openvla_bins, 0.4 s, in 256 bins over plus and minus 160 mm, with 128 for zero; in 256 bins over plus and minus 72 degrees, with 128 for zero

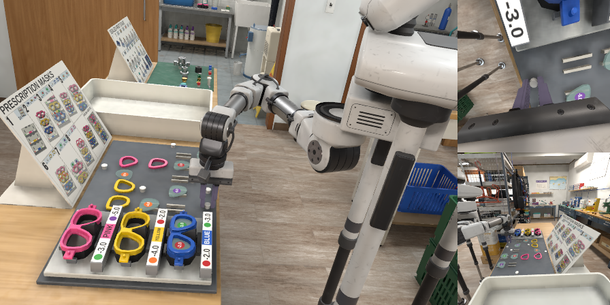R -56 134 1012, -11 88 46, -99 -9 -8, 17. Base. Camera 619, 11 -88 -46

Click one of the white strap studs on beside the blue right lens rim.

126 107 110 128 128 128 20 128 128 128
